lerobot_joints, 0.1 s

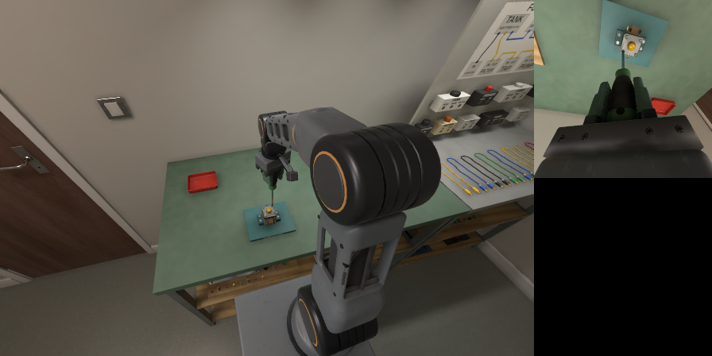R joints -2 8 112 0 61 157, 448 10 235, -1 0 -100, -41 91 0, 31. Torso joints 567. Base. Head -15 47. Camera 17 146 714, 66 -18 -73, -26 -97 0
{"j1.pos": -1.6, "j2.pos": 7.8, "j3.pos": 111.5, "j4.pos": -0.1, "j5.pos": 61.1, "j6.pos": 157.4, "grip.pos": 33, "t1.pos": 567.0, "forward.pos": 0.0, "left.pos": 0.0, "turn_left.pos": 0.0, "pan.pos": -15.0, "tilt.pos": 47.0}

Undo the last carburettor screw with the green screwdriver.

{"j1.pos": -1.6, "j2.pos": 8.3, "j3.pos": 111.9, "j4.pos": 0.0, "j5.pos": 60.3, "j6.pos": 163.9, "grip.pos": 25, "t1.pos": 567.0, "forward.pos": 0.0, "left.pos": 0.0, "turn_left.pos": 0.0, "pan.pos": -15.0, "tilt.pos": 47.0}
